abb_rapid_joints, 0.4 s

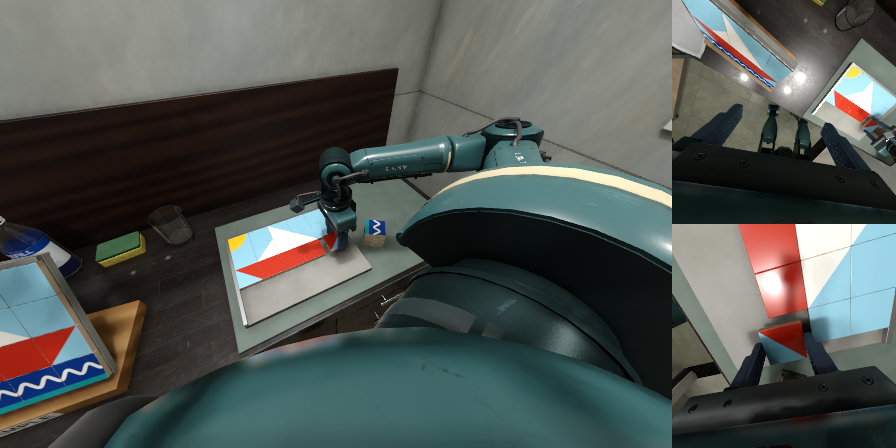R joints 63 76 -77 123 -103 83 -24, 354 -321 58, 1 -2 -100, 95 -31 1, 54. L joints 122 27 -94 81 -63 105 -123, 462 122 375, 0 0 -100, 1 -100 0, 110. Torso joints 441. Base. Head -45 46. Camera 87 -56 500, 49 -49 -72, -70 -71 0
T_ROB_R: MoveAbsJ [63.5,75.6,-76.9,123.2,-103.4,83.3,-24.1], vmax, fine, tool0;
T_ROB_R: g_MoveTo 54.1;
T_ROB_L: MoveAbsJ [122.2,27.2,-93.5,81.4,-62.8,105.3,-122.5], vmax, fine, tool0;
T_ROB_L: g_MoveTo 110.0;
Set_torso [440.9];
Set_base [0.0,0.0,0.0];
Set_head [-44.6,46.0];

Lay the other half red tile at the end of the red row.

T_ROB_R: MoveAbsJ [63.1,75.1,-77.1,123.2,-103.8,83.0,-23.9], vmax, fine, tool0;
T_ROB_R: g_MoveTo 44.6;
T_ROB_L: MoveAbsJ [122.2,27.2,-93.5,81.5,-62.8,105.3,-122.5], vmax, fine, tool0;
Set_base [-0.2,0.0,0.0];
